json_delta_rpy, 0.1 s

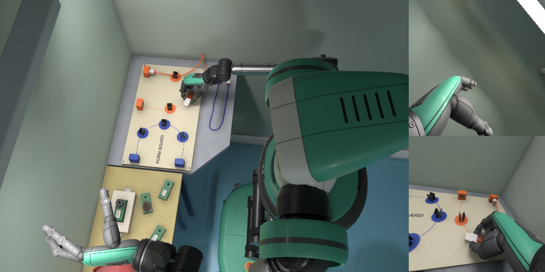R 375 -396 34, 19 33 -92, 90 -44 2, 6, tips 16 32 124, 17 63 125, 7 45 63, -10 43 56, -22 42 51. L 461 217 702, 65 -76 2, -76 -65 0, 96, tips 15 12 123, 21 -106 124, 4 -106 125, -13 -107 122, -28 -104 102. Base. Camera 181 371 1440, 8 -40 -91, -99 -9 -4

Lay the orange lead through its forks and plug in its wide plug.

{"right": {"position": {"x": 1.7, "y": 1.2, "z": 0.5}, "rotation": {"roll": -0.1, "pitch": -0.1, "yaw": -3.9}, "grip": 0.00}}
